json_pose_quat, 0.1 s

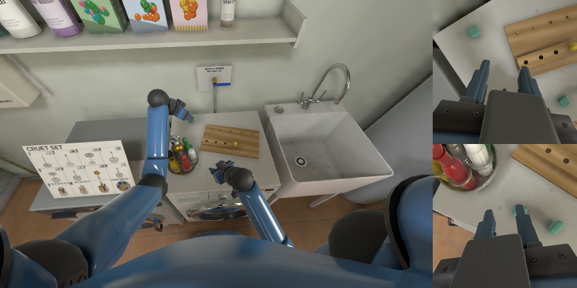R 423 -31 144, 57 34 -75, 53 -85 1, 34. L 684 92 223, 42 -33 -84, -67 -74 -4, 47. Base. Camera 101 -7 813, 56 -5 -83, -8 -100 0
{"right": {"position": [0.423, -0.031, 0.144], "rotation": [0.091, -0.899, -0.258, -0.343], "gripper": 0.034}, "left": {"position": [0.684, 0.092, 0.223], "rotation": [0.084, 0.895, -0.348, 0.266], "gripper": 0.047}, "base": [0.000, 0.000, 0.000]}

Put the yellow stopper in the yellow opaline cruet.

{"right": {"position": [0.413, -0.054, 0.133], "rotation": [0.086, -0.901, -0.216, -0.365]}, "left": {"position": [0.689, 0.038, 0.202], "rotation": [0.092, 0.887, -0.368, 0.264]}}
